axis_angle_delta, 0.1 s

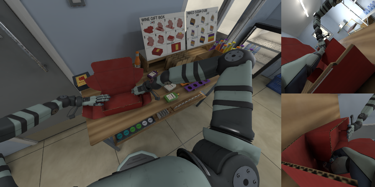R 530 -127 844, 53 -14 -84, 8 99 -11, 3, tips 17 42 102, 17 51 104, 3 64 105, -10 64 103. L 512 140 820, 1 -49 -87, 0 87 -49, 24, tips 47 -88 62, 22 -120 82, 4 -129 86, -14 -121 82. Base. Camera 126 -21 1367, 59 -17 -79, -28 -96 0

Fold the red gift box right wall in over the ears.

right position: 0.0 0.0 -0.3; rotation: -0.76 0.64 -0.12 0.4; gripper: 0.0; thumb: 0.3 2.5 -1.7; index: -0.1 -2.1 -1.0; middle: 0.0 0.0 0.0; ring: 0.0 0.0 0.0
left position: 0.1 0.0 -0.2; rotation: -0.08 1.00 0.00 2.2; gripper: 2.5; thumb: -0.1 0.0 0.2; index: 0.0 0.0 0.0; middle: 0.0 0.0 0.0; ring: 0.0 0.0 0.0
base: 0.0 0.0 0.0
